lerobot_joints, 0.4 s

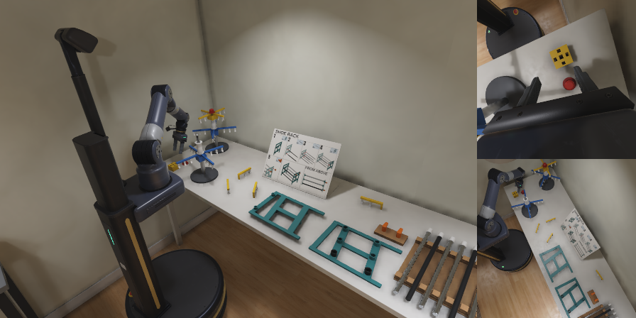R joints -32 65 62 16 70 -144, 460 317 129, -37 8 -93, 20 98 0, 68. Torso joints 567. Base. Camera -579 -1117 960, 66 58 -48, 62 -78 -10
{"j1.pos": -31.8, "j2.pos": 64.9, "j3.pos": 62.3, "j4.pos": 16.1, "j5.pos": 70.0, "j6.pos": -144.3, "grip.pos": 62, "t1.pos": 566.9, "forward.pos": 0.0, "left.pos": 0.0, "turn_left.pos": 0.0}

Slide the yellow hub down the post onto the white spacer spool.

{"j1.pos": -34.5, "j2.pos": 72.2, "j3.pos": 56.0, "j4.pos": 16.4, "j5.pos": 71.6, "j6.pos": -148.7, "grip.pos": 62, "t1.pos": 567.0, "forward.pos": -0.1, "left.pos": 0.2, "turn_left.pos": 0.0}
